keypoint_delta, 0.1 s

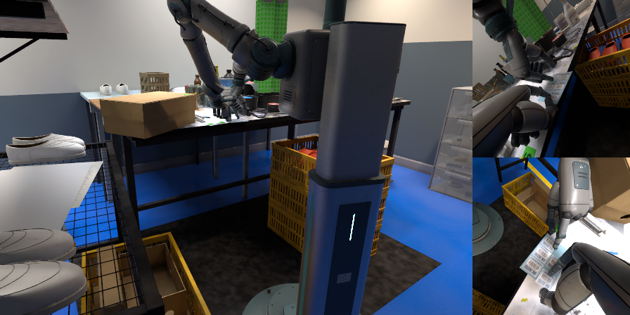R 26 259 1424, 42 88 23, -79 48 -38, 9, tips 15 28 122, 15 68 123, 7 36 87, -9 31 78, -18 32 70. L -50 288 1315, 3 99 14, -20 14 -97, 0, tips 33 -78 94, 29 -110 115, 5 -29 74, -8 -26 69, -19 -28 65. Camera 1083, 0 32 95, 100 -1 0

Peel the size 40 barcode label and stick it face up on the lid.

R503504504505498501498502498t500499500i499502500r500500499l501500500 L500508503498500491498501491t500500501i500511504m500500500r499500501l501499501
